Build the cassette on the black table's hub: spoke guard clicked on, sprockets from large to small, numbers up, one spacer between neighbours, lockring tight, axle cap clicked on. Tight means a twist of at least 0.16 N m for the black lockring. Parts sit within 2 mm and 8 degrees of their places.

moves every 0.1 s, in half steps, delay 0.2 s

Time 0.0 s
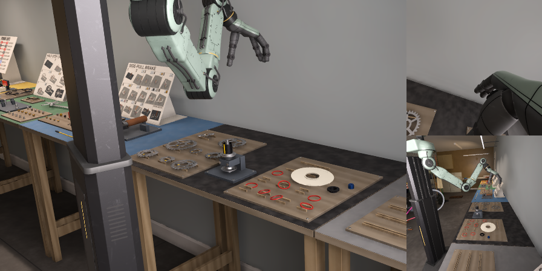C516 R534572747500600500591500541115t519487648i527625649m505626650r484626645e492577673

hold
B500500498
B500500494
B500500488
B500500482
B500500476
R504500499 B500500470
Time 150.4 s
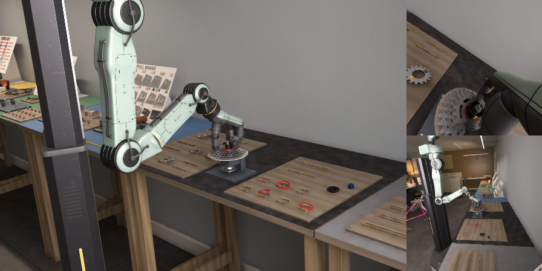C516 R511642696502600500584499554023t522526629i523585631m508553581r487550571e430614619

hold
Rm500500502
R500498500r500500501
R500496500
R500494500
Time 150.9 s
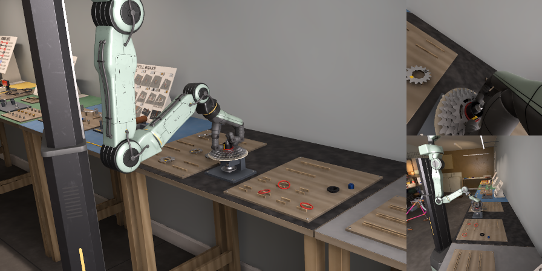C516 R511642696502600500584499554025t522525629i522587631m508552589r487548579e430614619

R500488500
R500480500
R500466500
R500454500
R500454500
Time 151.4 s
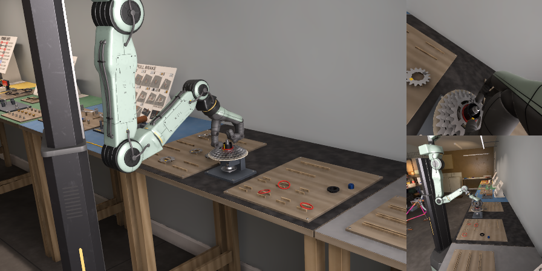C516 R511638696502600500584498554025t522525629i522587631m508553590r487548580e431615620

R500464500
R500478500
hold
R500500500
hold
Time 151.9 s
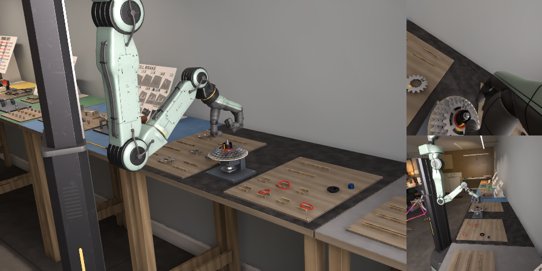C516 R511629696502600501584498554025t522525629i522587631m508553590r487548580e434615623

R499500504t500499500i500502500
R495502523t499496502i499505502
R491502548500498500500t496493508i498508508
R486504581500494500500t497492512i498509512
R482508604500490500500t497495509
R479512615500488500500t499498504
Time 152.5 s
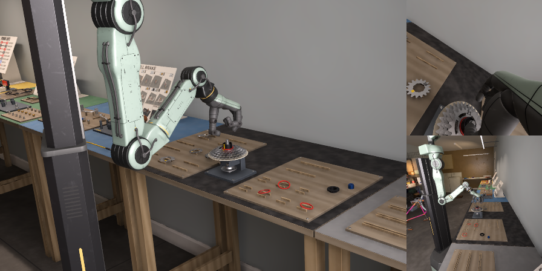C516 R510629702502600500584498555032t520521633i521592635m508553590r487548580e437615626

R476514619500488500500t501499502
R476514619500488500500t501499501
R478516618503486501500t501499500
R478518618503484501500
R478520618503484501500
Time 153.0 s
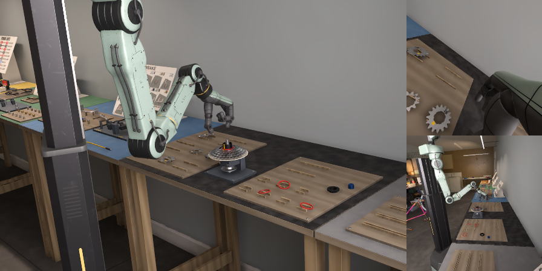C516 R504633736502600499577500564041t519515643i520598643m508553590r487548580e447614643

R479520620503484501500
R478518618503484501500
R478518618502484499500
R478518618504484499500
R480518613504486501500
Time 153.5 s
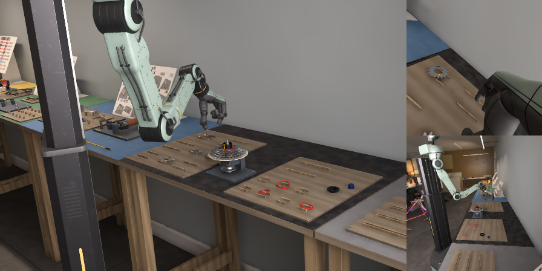C516 R497639769501600498566501575041t519515642i520598643m508553590r487548580e452608664

R482518606503486501500
R482516600503486501500
R484514593504488501500
R486512579504488501500
R488508563504488499500
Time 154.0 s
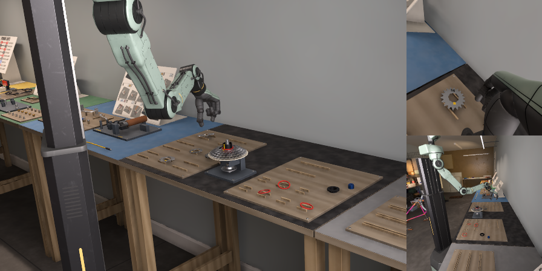C516 R492644798500600498555502583042t519515642i520598643m508553590r487548580e456595687

R494506542504490499500
R499504526503492501500
R500502513
R501498504502498499500
hold
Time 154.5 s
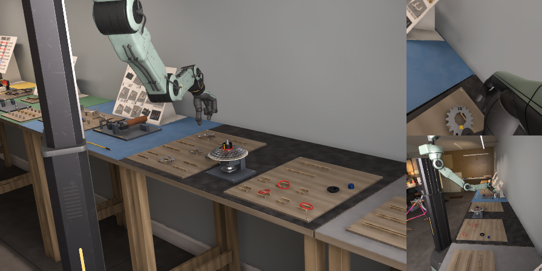C516 R489646811500600499548501588042t519515642i520598643m508553590r487548580e457583700

hold
R502482499
R502458499
R500430500
R500410500
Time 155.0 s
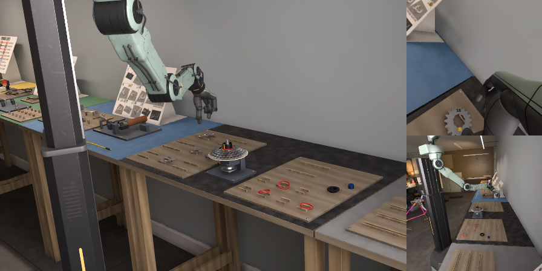C516 R489643812500600500547500588041t519515642i520598643m508553590r487548580e458583700

R500400500
R500400500
R500410500
R501420502
R500436500
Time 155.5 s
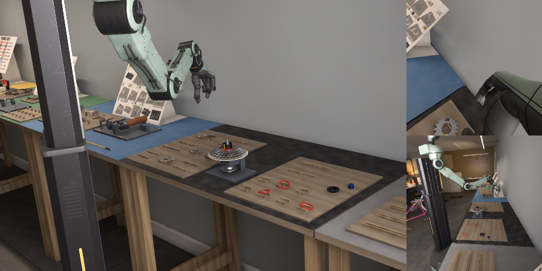C516 R489618812501600500547499588041t519515642i520598643m508553590r487548580e458582701

R500450500
R500466500
R500480500
R500490500
hold
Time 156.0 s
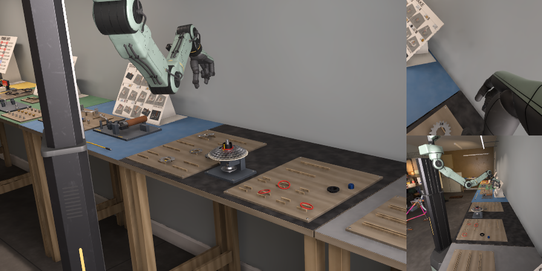C516 R489604812500600500547500588041t519515642i520598643m508553590r487548580e459577705

hold
hold
R500496500
R500484500e500484500
R500470500e499470498
R499468498e501466497
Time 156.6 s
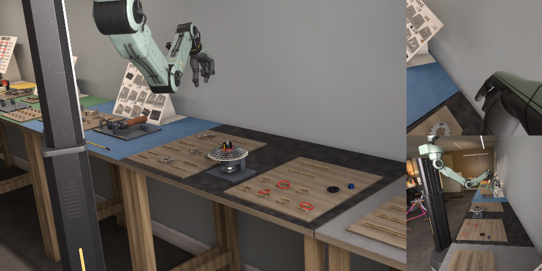C516 R489603812500600500547500588041t519515642i520598643m508553590r487548580e459577705

R501480497e501478497
hold
hold
hold
hold
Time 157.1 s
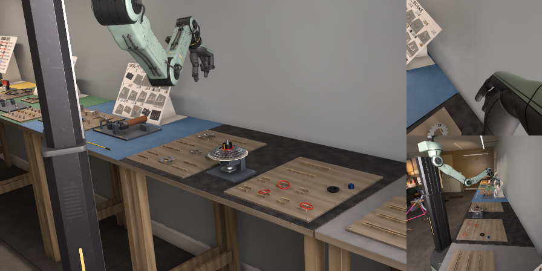C516 R489597812500600500547500588041t519515642i520598643m508553590r487548580e459570705

hold
B500500502
B500500508
B500500518
R498500501 B500500529
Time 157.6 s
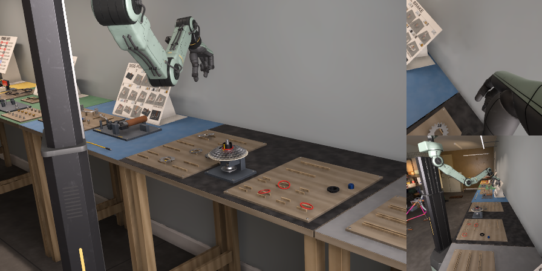C516 R489597812500600500547500588041t519515642i520598643m508553590r487548580e459570705

R494500502 B500500538
B500500545
B500500552
B500500558
R497498499 B500500561
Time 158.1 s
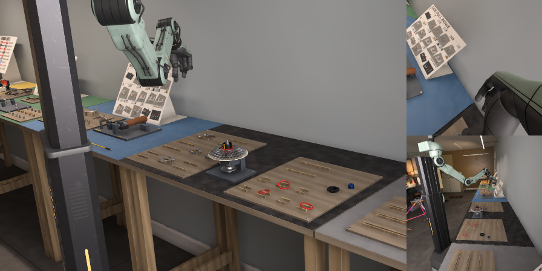C516 R462597820500600500534500594041t519515642i520598643m508553590r487548580e449570709

B500500562
B500500562
B500500561
B500500559
R502500499 B500500554
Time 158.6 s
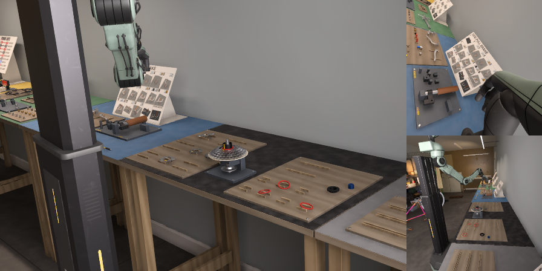C516 R414597824500600500511500599041t519515642i520598643m508553590r487548580e428570714

B500500547
B500500539
B500500531
R504500501 B500500521
B500500511
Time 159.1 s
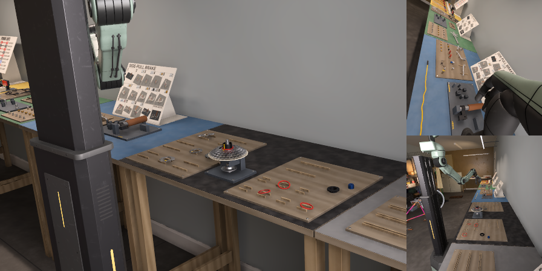C516 R377597820501600500493500600041t519515642i520598643m508553590r487548580e410570714

R504500501
hold
hold
hold
hold
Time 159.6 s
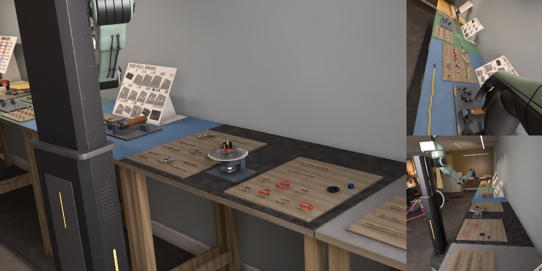C516 R372597818501600500490500599041t519515642i520598643m508553590r487548580e406570713

R500504500
R500518500e500518500
R500534500e500536500
R500544500e500544500
R500544500e500542500
R500538500e500540500
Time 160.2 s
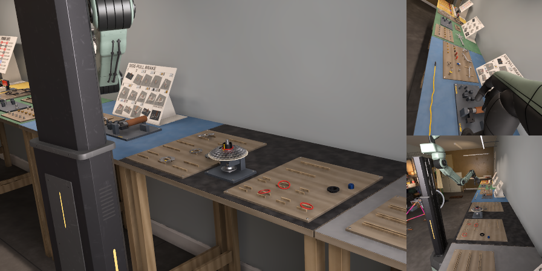C516 R372602818500600500490500599041t519515642i520598643m508553590r487548580e406574713

R502524499e501530502
hold
R499498498
R497498499
hold
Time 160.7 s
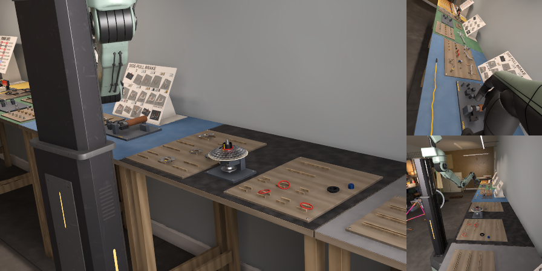C516 R372610819500600500490500599041t519515642i520598643m508553590r487548580e407583713

R500502500
R508504499
R527508499500502500500
R552516497498504501500
R579524495497506499500
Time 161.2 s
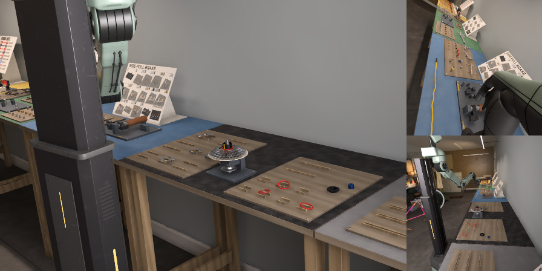C516 R373610818501600500490500600041t519515642i520598643m508553590r487548580e407583713

R598532495497508499500
R604532495497510499500
R608534494496512499500
R609534496496512499500
R607534496495512498500
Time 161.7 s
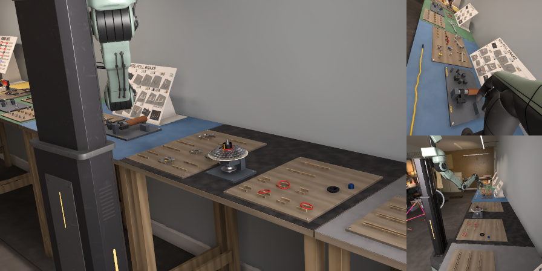C516 R397618817501600498498502600041t519515642i520598643m508553590r487548580e417590710

R606534494495514498500
R608534494497514497500
R611534495497514497500
R609534496495516498500
R607532496495516498500
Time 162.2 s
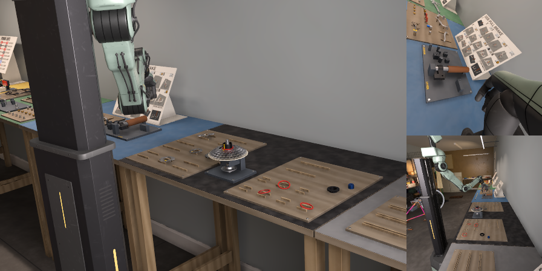C516 R428627816502600493510506599041t519515642i520598643m508553590r487548580e430594707

R607532496496516495500
R608534494496514495500
R608534494497514497500
R606532494497514497500
R601530496496514495500
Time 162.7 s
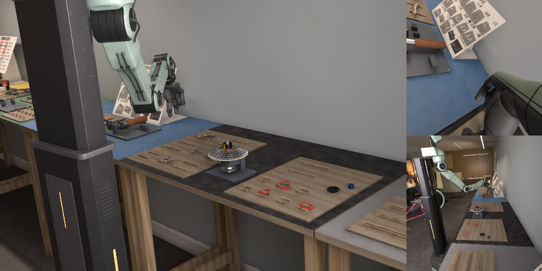C516 R458637814503599488525511596041t519515642i520598643m508553590r487548580e441594707

R588528497496514495500
R573524497499512496500
R559518498499510496500
R545512497499510496500
R531508498499510496500
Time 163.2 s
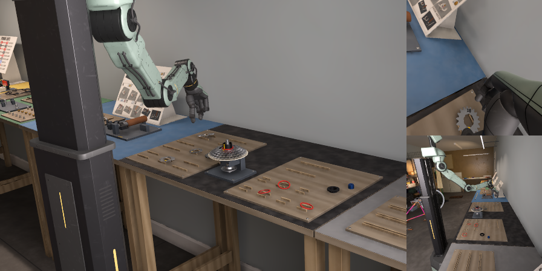C516 R482645813503599484537513592041t519515642i520598643m508553590r487548580e451590709

R517504500
R507500502499502498500
hold
hold
hold
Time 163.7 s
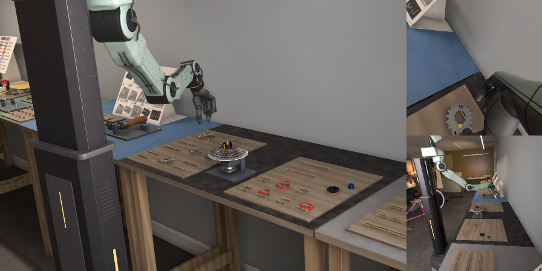C516 R489646813504598483542514590041t519515642i520598643m508553590r487548580e454587711

hold
R497500499
R496500501
R496500501
hold
hold
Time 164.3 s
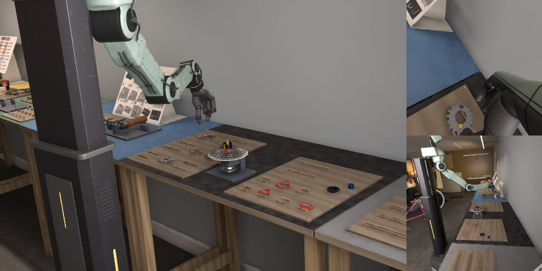C516 R488646813504598483542514590041t519515642i520598643m508553590r487548580e454587711

R502516499
R503532501
R504540501
R504538501
R502536499502502499500
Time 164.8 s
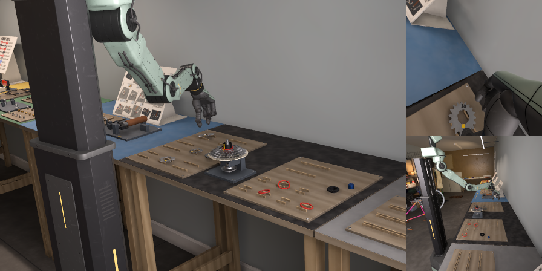C516 R488651813504598483542514590041t519515642i520598643m508553590r487548580e454587711

R501530497
R501524497
R501520497
R501514497
R501508497
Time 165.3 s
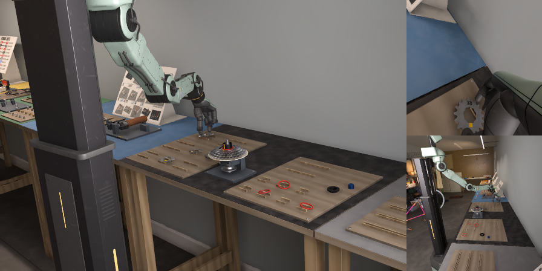C516 R489659813504598483543513589041t519515642i520598643m508553590r487548580e454586712

R501506497
Rt500500501
hold
Ri499500501
Ri499499500
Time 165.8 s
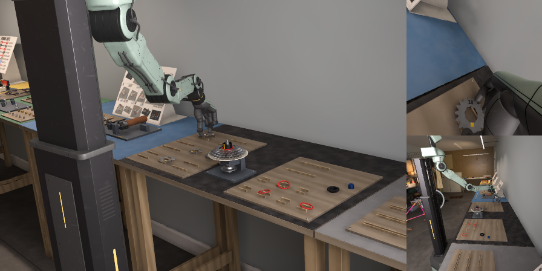C516 R489660813505599484543513589042t520515642i520598643m508553590r487548580e454586712

Rt500502500i500498500
Rt500505499i501495499m500500498r500500498
Rt500508499i501492499m500499496r500500496
Rt500508499i501492499
Ri501492499m500500496r500500496
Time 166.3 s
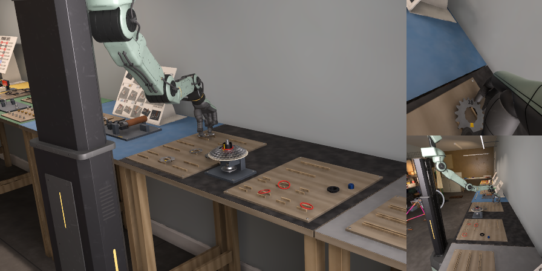C516 R489660813505599484543513589038t520517642i520596643m508553588r487548578e454586712

R501508497m500500496r500500497
Rm500500496r500500497
Rm500500496r500501497
hold
Rm500500496r500501497
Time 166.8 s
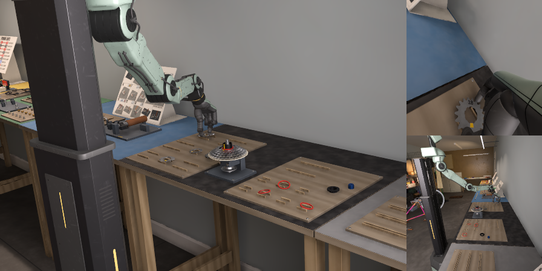C516 R489660813505599484543513589039t520516642i520596643m508552582r487548573e454586712

hold
R501504496m500501497r500501497
R501500496
R501496497
R499490498t500507499m500501499r500501499
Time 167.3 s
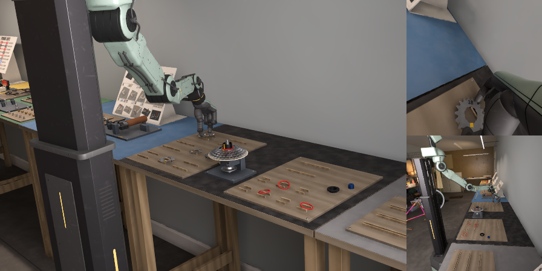C516 R489660813504599484543513589039t520517642i520596643m508553576r487550568e454586712

R499482498
R497478499
R498478501
R499484503
R501492502
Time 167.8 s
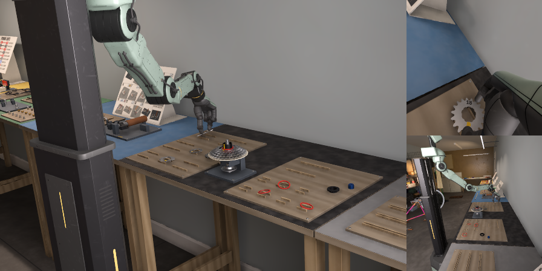C516 R489657812505599483543513589038t520518642i520595643m508554575r487551567e454587711

hold
hold
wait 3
R502500499
hold
hold
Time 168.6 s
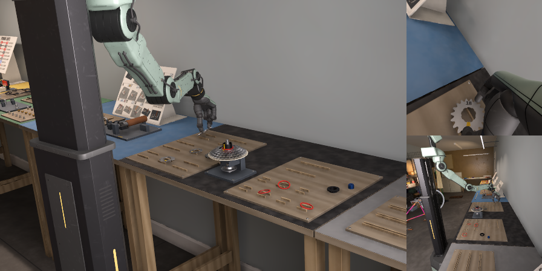C516 R489655813504598483543513589038t519517642i520595643m508554575r487551567e454587711

R501498496
R505492477501502502500
R510488456503504501500
R513484440504506501500
R514480431505508502500
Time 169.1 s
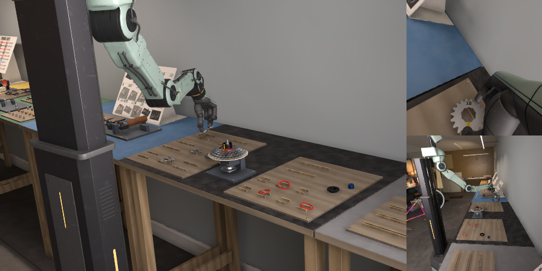C516 R490654809504599484544513589038t519517642i520595643m508554575r487551567e454590709

R513480430505508502500
R515480423507510502500
R517478416508512504500
R518474407508512504500
R521470397508514504500
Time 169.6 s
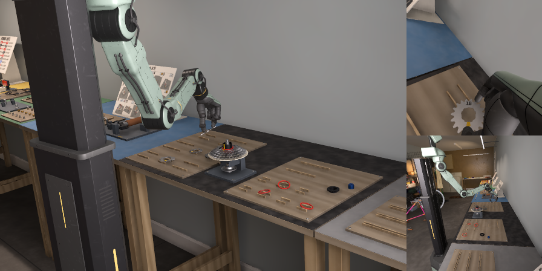C516 R494649790501600491551507586038t519517642i520595643m508554575r487551567e452605690

R520470389510518505500
R521470386513520506500
R523470384513520508500
R525468383512520509500
R525468383512520509500
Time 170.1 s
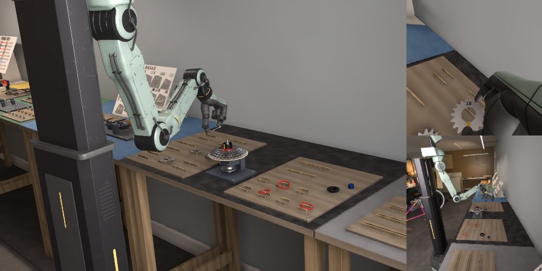C516 R499640762497600503563499577038t519517642i520595643m508554575r487551567e448616666

R525468383512520511500
R523470384512520511500
R523472384512520511500
R524476388510520511500
R522480395510520511500
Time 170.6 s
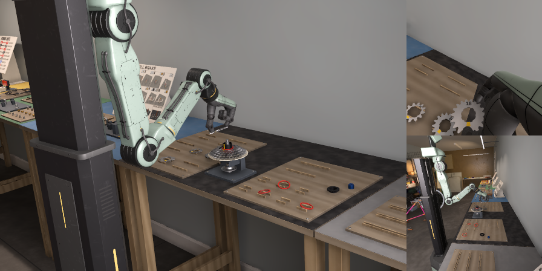C516 R504632733491598517576496565038t519517642i520595643m508554575r487551567e440621645

R520486402510520511500
R519494410508518512500
R517500422508516510500
R515506433508516510500
R510514450508514510500
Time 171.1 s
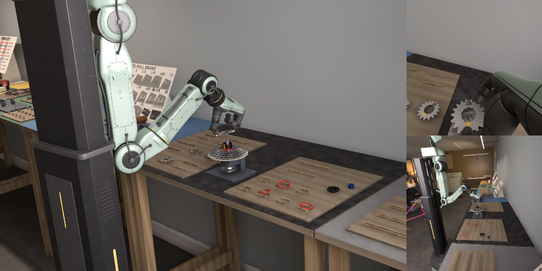C516 R510627704484594531587498549038t519517642i520595643m508554575r487551567e430621636

R507524472505512509500
R503528490505508507500
R501522497501504504500
R500514500
R500508500t502507499
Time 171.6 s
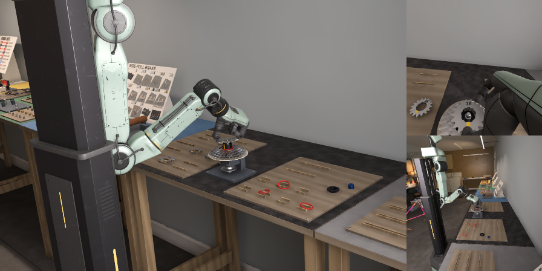C516 R512632695480590539592503539038t519517642i520595643m508554575r487551567e424621635

hold
hold
R500502500502500499500
R500504500504500499500
R498504501
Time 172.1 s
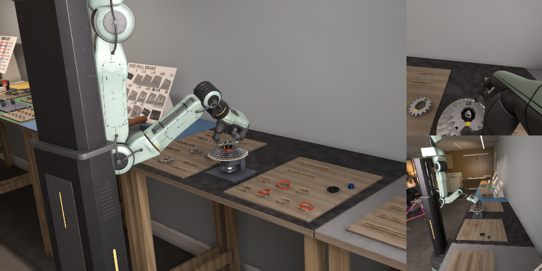C516 R512633695481590539592503539038t521517642i520595643m508554575r487551567e423621635

hold
R500502500
R500504500
R500506500
Rt499507499
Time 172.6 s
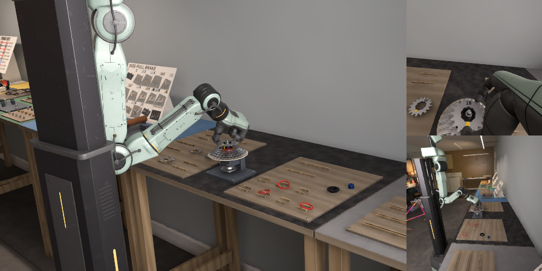C516 R512634695481590540592502539038t521517642i520595643m508554575r487551567e422621635

R500504500
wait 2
R499500498504500501500
R499496496506498500500
R501496497
hold
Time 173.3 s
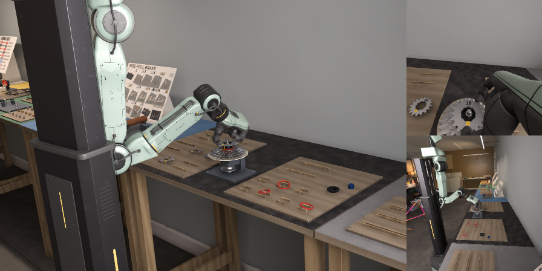C516 R512634695481589541592502539038t521517642i520595643m508554575r487551567e421621635

R500500500
R500502500
R500504500
R500504500
R499504498
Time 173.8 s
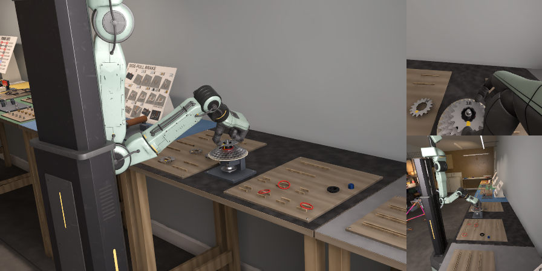C516 R512634694481588543592501540038t520517642i520595643m508554575r487551567e421621635

R499504498
hold
hold
R500500500
hold
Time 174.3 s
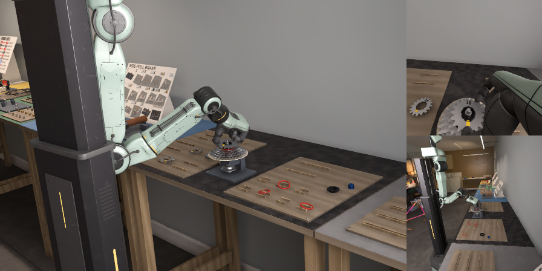C516 R512635694481588543592501540038t520517642i520595643m508554575r487551567e420621635

R500498500497500499500
R499492504485500495500
R496486508475500490500
R498488505482500491500
Ri500498499
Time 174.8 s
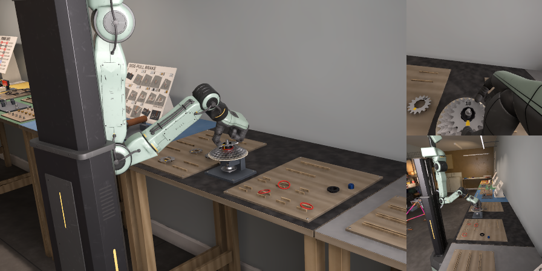C516 R512634695483592536592501540036t520518642i520592643m508554575r487551567e421621634

R503500501t501505499
R503502501
Rt499496498i499508500m500499514r500497513
Rt499495497
R500500500500500500500t499495498
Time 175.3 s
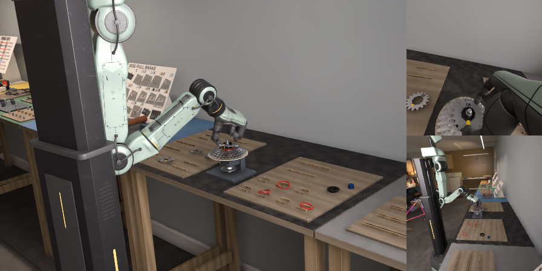C516 R511634695486594531592501540032t520520642i520588641m508554575r487551567e422621634

Rt500499499
Rt501501500m500500501
hold
hold
hold
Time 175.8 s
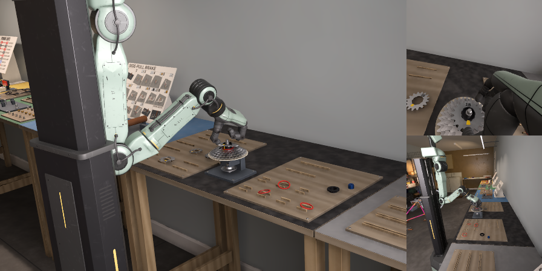C516 R511634695486594531592501540039t519516639i519596641m508553589r487548580e422621634

hold
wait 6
R498482507497498499500t500498503i500502502
R493464517497494497500
R484470538494490494500
R476484557488486491500
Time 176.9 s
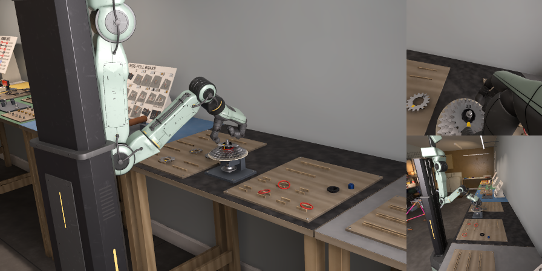C516 R511631696486594530591500541041t520515641i519597643m508553590r487548580e423621634

R473498567485482488500
R475514562485480488500
R482538540485480488500
R492556520485478488500
R496564508486480490500
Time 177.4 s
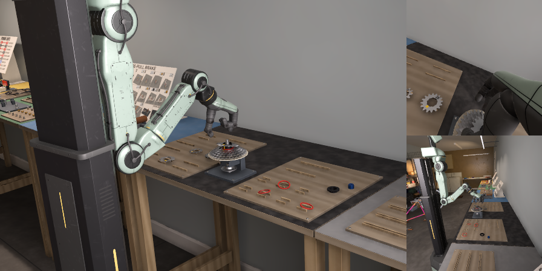C516 R505631710492598516584498555042t520514642i519598643m508553590r487548580e430621635

R497558503487482492500
R498542501487484492500
R498526501489486493500
R500520500
Rt498500501
